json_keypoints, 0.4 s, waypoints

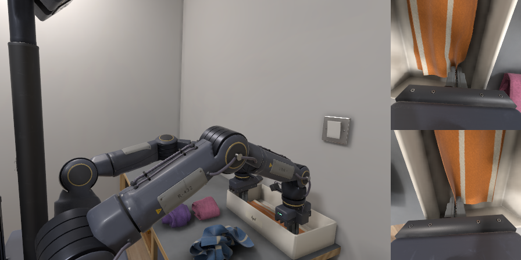R 680 -156 789, 12 0 -99, 99 -1 12, 3. L 683 96 790, 12 0 -99, -99 1 -12, 3. Base. Camera 77 -605 1231, 45 88 -14, 89 -45 4
{"right": {"points": [665.5, -156.4, 907.9, 668.4, -156.2, 787.4, 691.2, -156.4, 790.2]}, "left": {"points": [668.0, 95.7, 908.8, 671.1, 95.8, 788.3, 694.0, 95.6, 791.1]}, "base": [0.0, 0.0, 0.000]}

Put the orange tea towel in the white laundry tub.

{"right": {"points": [674.7, -156.9, 908.8, 656.8, -156.6, 785.9, 720.8, -157.2, 793.5]}, "left": {"points": [676.8, 95.7, 909.5, 659.2, 96.0, 786.5, 723.1, 95.4, 794.2]}}
